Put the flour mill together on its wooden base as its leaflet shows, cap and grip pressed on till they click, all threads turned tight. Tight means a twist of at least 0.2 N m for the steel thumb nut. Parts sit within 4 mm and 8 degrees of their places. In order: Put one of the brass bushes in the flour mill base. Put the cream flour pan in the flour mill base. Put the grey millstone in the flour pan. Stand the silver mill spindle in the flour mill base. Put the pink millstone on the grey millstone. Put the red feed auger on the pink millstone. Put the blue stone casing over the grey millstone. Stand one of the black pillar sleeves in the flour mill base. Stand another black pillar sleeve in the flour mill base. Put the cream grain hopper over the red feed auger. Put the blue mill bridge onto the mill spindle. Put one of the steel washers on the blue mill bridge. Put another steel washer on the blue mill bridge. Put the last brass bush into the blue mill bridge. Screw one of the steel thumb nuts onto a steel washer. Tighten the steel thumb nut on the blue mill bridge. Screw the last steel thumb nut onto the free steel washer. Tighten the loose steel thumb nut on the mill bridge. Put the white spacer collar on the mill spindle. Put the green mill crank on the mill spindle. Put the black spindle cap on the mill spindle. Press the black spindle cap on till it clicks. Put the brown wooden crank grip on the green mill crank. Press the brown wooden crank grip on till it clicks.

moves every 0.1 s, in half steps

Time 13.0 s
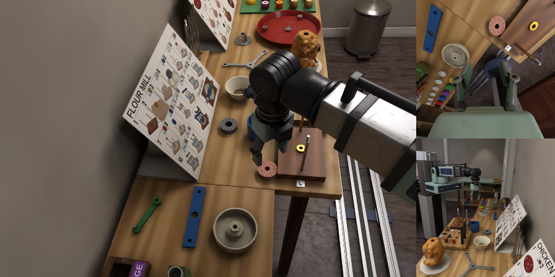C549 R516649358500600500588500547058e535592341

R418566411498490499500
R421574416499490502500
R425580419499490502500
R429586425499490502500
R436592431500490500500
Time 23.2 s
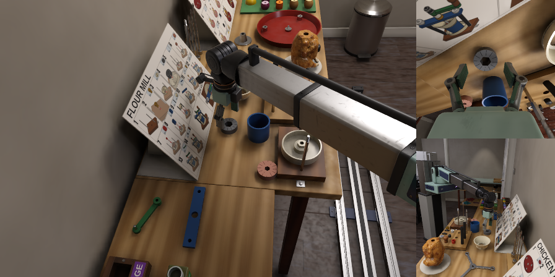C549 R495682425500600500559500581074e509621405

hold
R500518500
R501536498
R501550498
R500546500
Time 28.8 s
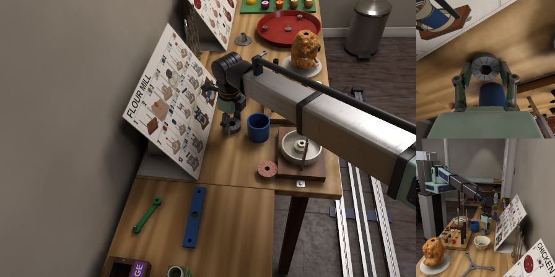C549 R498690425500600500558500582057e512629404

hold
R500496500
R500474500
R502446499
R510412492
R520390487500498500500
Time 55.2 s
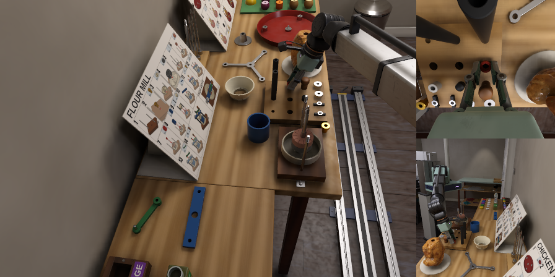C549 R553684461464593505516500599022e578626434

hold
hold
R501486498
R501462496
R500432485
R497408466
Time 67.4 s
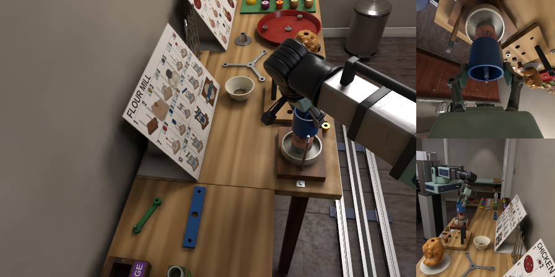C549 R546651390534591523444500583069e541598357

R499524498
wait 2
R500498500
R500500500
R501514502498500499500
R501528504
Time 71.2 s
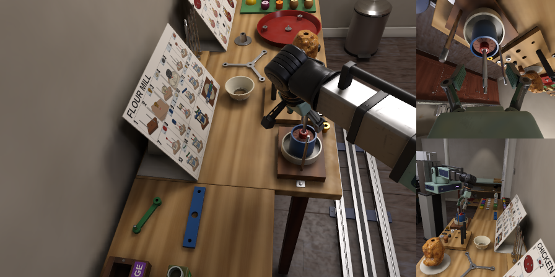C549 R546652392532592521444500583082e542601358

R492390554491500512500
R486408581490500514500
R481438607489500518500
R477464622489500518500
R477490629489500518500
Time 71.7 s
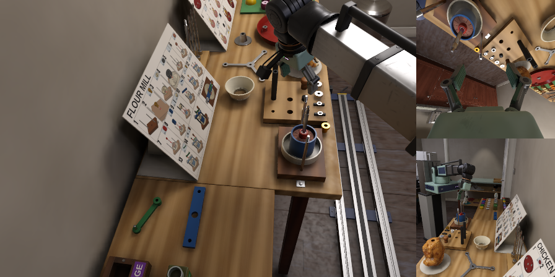C549 R543637408523596515444500583082e543584378

R477506631489500518500
R477522629489500518500
R478532625488500520500
R478544620488500520500
R479552615488500520500
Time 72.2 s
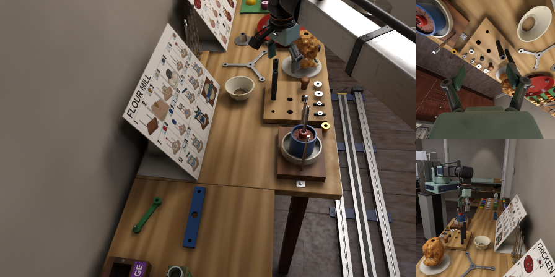C549 R538642438508600505444500583082e543586409

R483554593489500516500
R488552567492500514500
R492536537495500509500
hold
hold
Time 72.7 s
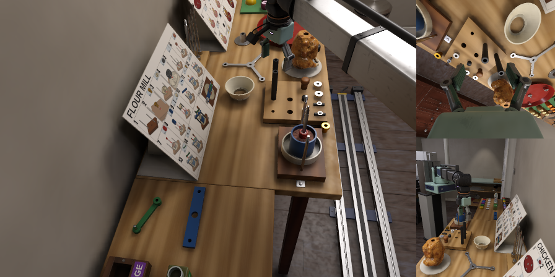C549 R535650449500600500444500583083e545594426

hold
hold
R502516499500500500460
R502532499500500500460
R502546499500500500460
R500548500500500500460
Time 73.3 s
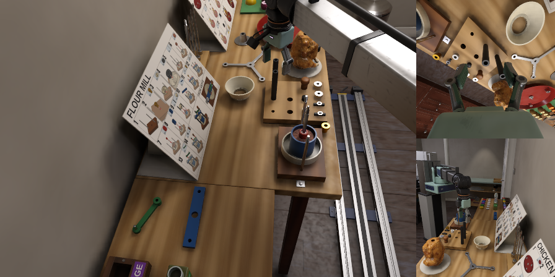C549 R536655449500600500444500583063e545598425

R500546500500500500470
R500540500
R500526500
hold
R500504500
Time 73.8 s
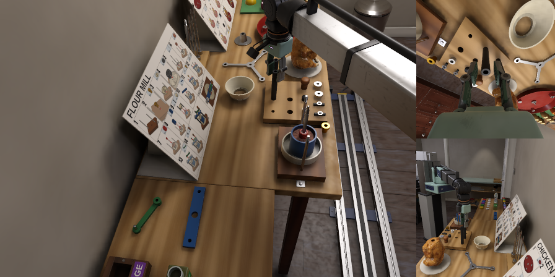C549 R536662449500600500444500583034e545604425

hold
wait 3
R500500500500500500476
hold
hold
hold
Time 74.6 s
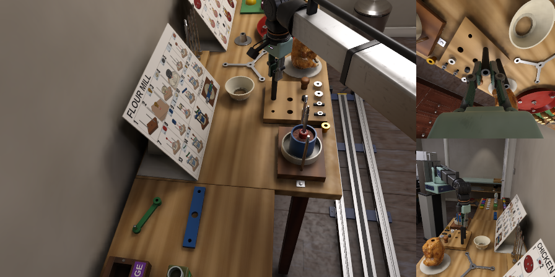C549 R536662449500600500444500583017e545604425

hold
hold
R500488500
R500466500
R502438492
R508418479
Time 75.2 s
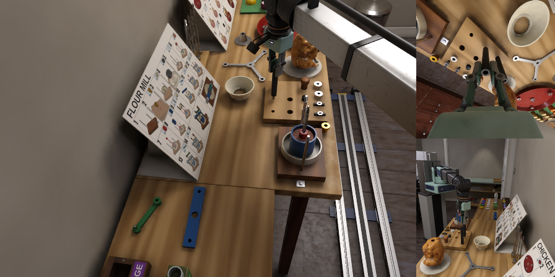C549 R536656448500600500444500583018e545600425

R515406459
R523400438
R527398422
R530400413
R531404409
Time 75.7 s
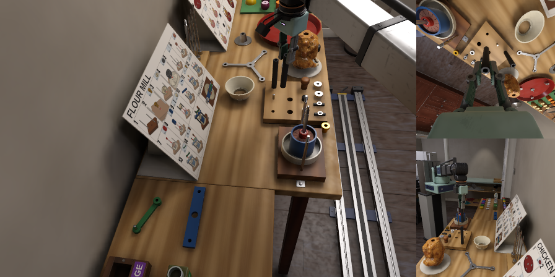C549 R540636436500600501444500583017e550582413

R533408408
R534410406
R535416404
R533432409
R528456421
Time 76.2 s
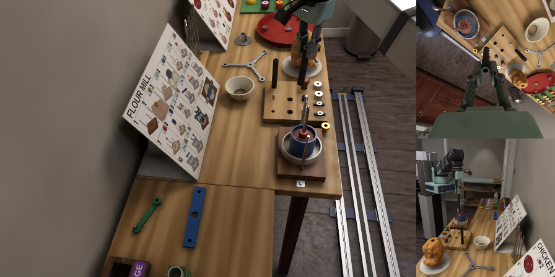C549 R548617414500600501444499583017e557566393

R520478443
R510492470
hold
hold
hold
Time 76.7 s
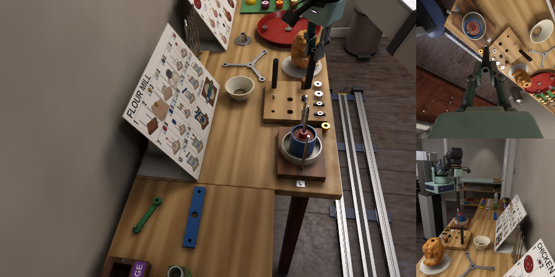C549 R550615409500600500444500583017e559564386

R500516500498500499500
R500530500496500499500
R500544500494500500500
R500544500
R500536500
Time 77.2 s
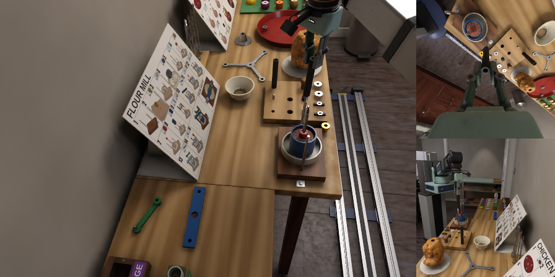C549 R550622409500600497444502583017e559569387

R500526500
R500520500
R500524500
hold
hold
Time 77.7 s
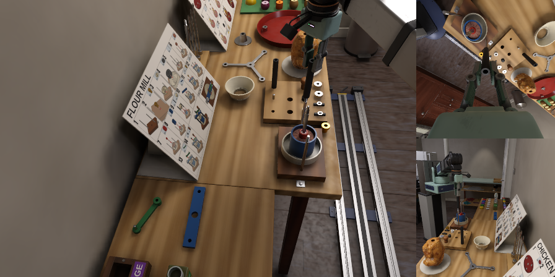C549 R550623408500600498444502583017e559571387

hold
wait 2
R500508500
R500500500
R500498500
R502498501
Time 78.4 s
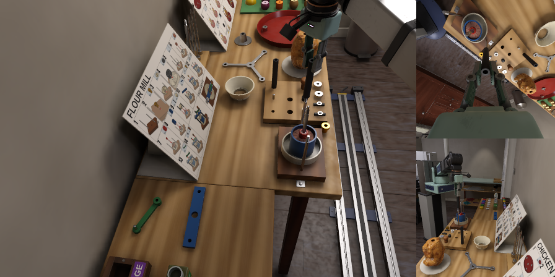C549 R550624408500600497444502583017e559571387

hold
hold
hold
R500496500
R500494500502500501500
R500496500
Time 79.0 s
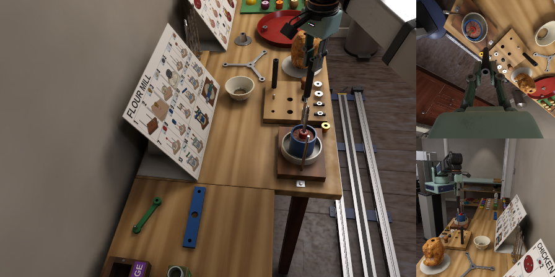C549 R550623409500600498444502583017e559571387

R500500500
R500506500
R500510500
hold
hold
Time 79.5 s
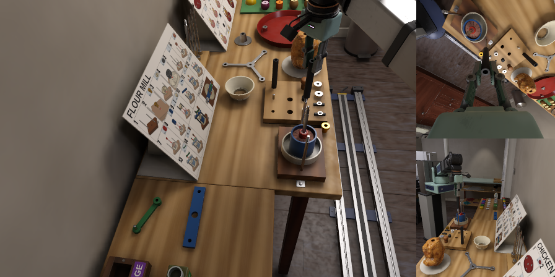C549 R550624409500600498444502583017e559572387

hold
hold
R500506500
R500510500501500498500
R500510500
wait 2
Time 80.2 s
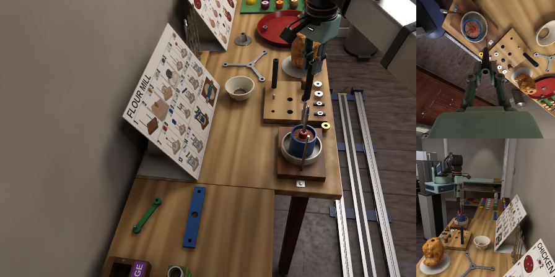C549 R550625409501600498444502583017e559573387

hold
R500524500
R500550500
R500574500
R500584500
R498604501
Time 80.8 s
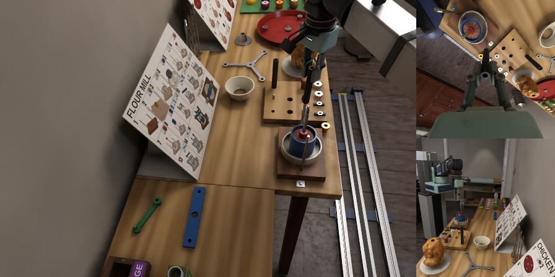C549 R550634408500600499444501583017e559580386

R498604501
R501588498
R500588500
R500582500
R500570500
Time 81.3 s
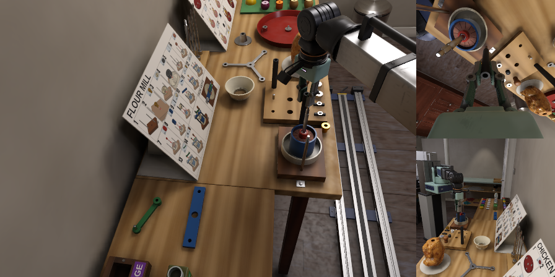C549 R550655409501600498444502583017e559598386

R500546500
hold
hold
hold
R500500500500500500517
hold
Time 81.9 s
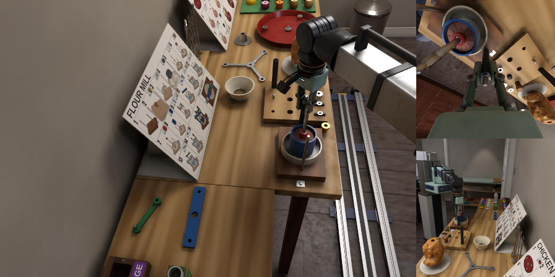C549 R550661409501600498444502583017e559603386

hold
hold
hold
hold
R500496500
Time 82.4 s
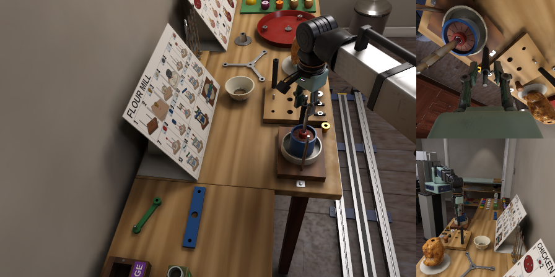C549 R550661409501600498444502583034e559603386

R500476500
R500452500
R500420500
R498402506
R492412537
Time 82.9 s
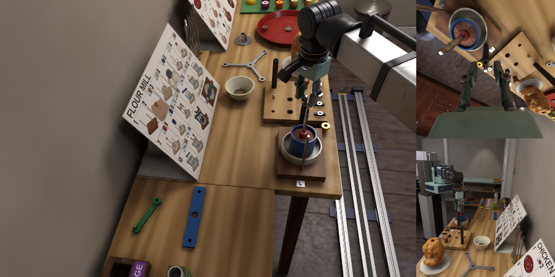C549 R550650409501600498444502583034e559593386

R484436572
R477466606
R476486620
R475500624502500501500
R472508625
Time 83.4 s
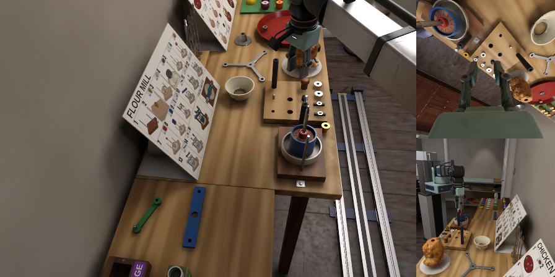C549 R546641429501600498444502583034e555586406

R473514623
R473518623
R476524620
R477530614502500501500
R481534592
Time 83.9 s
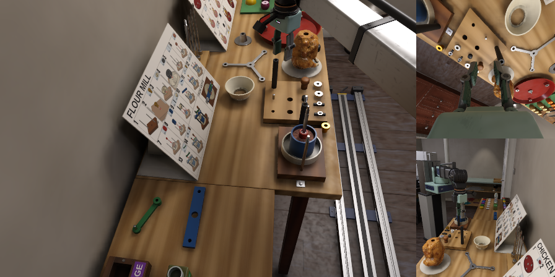C549 R541645452500600499444501583034e549590432

R485536569
R492526537
hold
R499504504
hold
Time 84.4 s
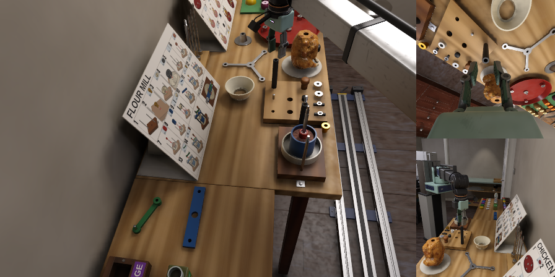C549 R538650463500600500444501583034e547594440

hold
R500516500
R500532500
R500546500
R500548500
R500546500
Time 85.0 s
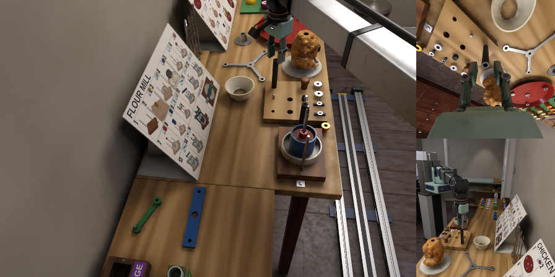C549 R538657464500600500444501583034e547599440

R500542500
R500528500
hold
hold
hold
R500500500500500500476
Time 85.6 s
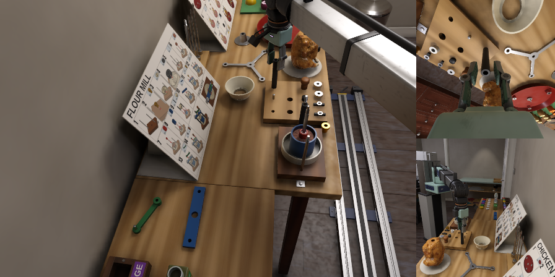C549 R538662463500600500444500583034e547604440

hold
hold
hold
hold
hold
R500496500
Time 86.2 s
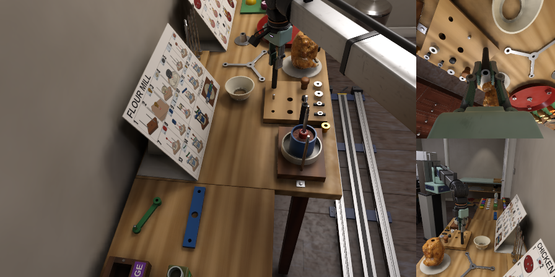C549 R538662463500600500444500583017e547604440

R500476500
R499452498
R501430482
R503420459
R505416429
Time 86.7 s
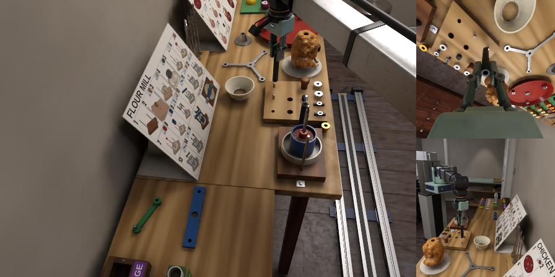C549 R538651460500600500444500583017e547596438

R506416408
R506420394
R507422390
R506426386
R506428386
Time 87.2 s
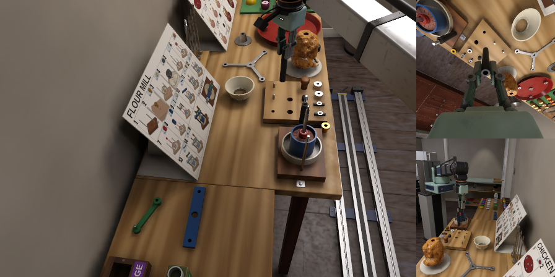C549 R540633437500600500444500583017e549581416

R507432384
R509434384
R507436382
R508438380
R506440377
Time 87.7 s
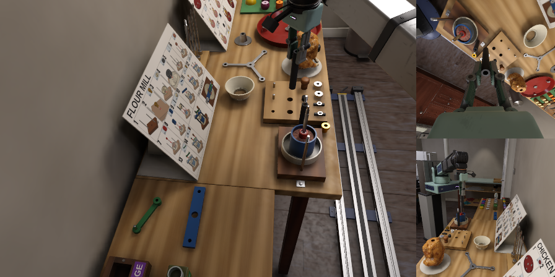C549 R541619412500600500444500583017e551569392

R508444378
R507450375
R507456374
R508470372
R507486374
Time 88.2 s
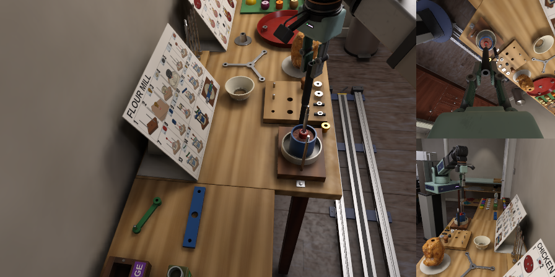C549 R543610385500600500444500583017e554561367

R507516398
R505538429
R502538463
R500522485
hold
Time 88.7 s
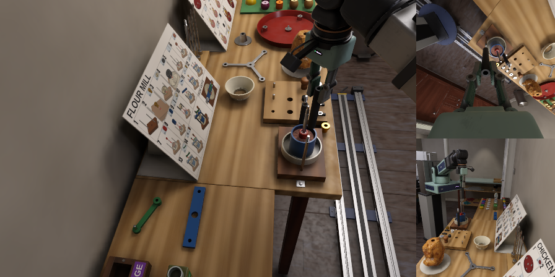C549 R544615373500600500444500583017e556565353

hold
R499516502
R500532500
R500544500
R500546500
R500536500
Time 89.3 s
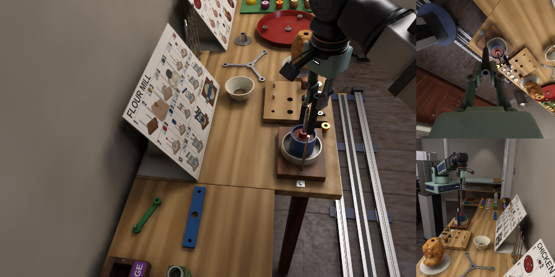C549 R544621373500600499444501583017e556570352

R500526500
R500518500
R500514500
R500510500
hold
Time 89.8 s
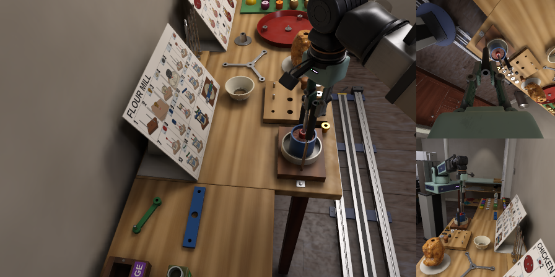C549 R544626373500600500444500583017e556574352

hold
hold
R500524500
R500548500
R500574500
R500584500
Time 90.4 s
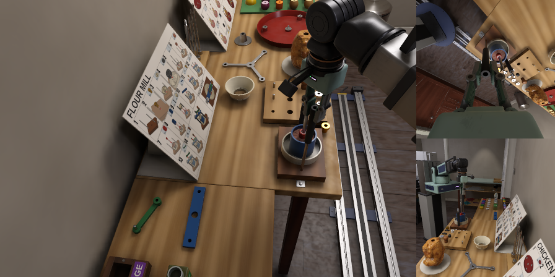C549 R544630373500600500444500583018e556578352

R498604501
R498600501
R501588498
R500588500
R499582502
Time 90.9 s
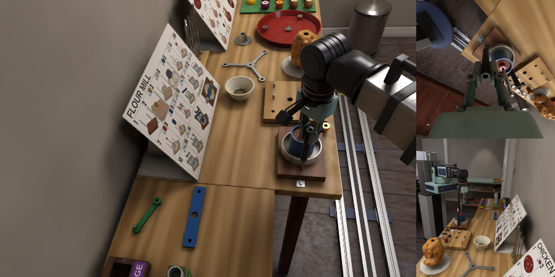C549 R543650373500600499444501583017e556595352

R500570500
R500546500
hold
hold
hold
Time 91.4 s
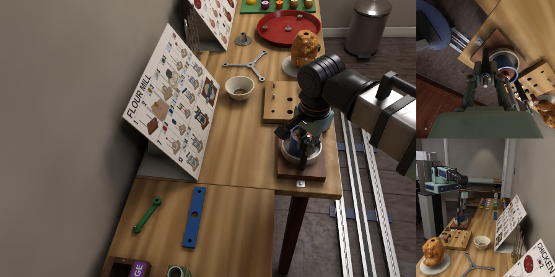C549 R543661373500600500444500583017e556603352

R500498500500500500517
hold
R500500500
hold
R500496500
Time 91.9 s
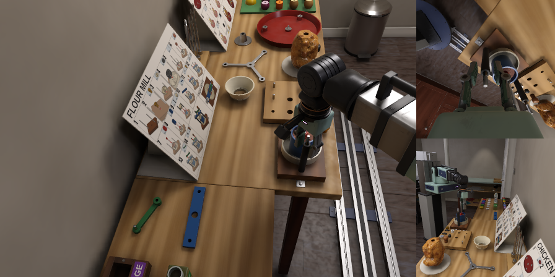C549 R543661373500600500444500583034e556603352

R500474500
R499446502
R498414508501500502500
R493392519505500504500
R484388543509500506500
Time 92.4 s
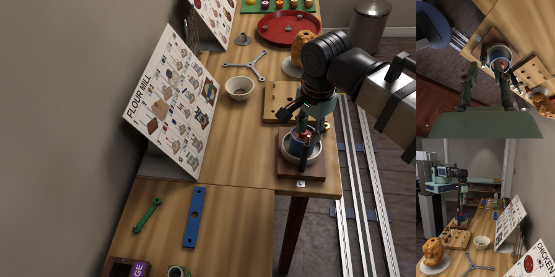C549 R543649374499600501444499583034e556593352

R475400570512500508500
R465432598514500510500
R458466617514500510500
R456500625514500510500
R455522627514500510500
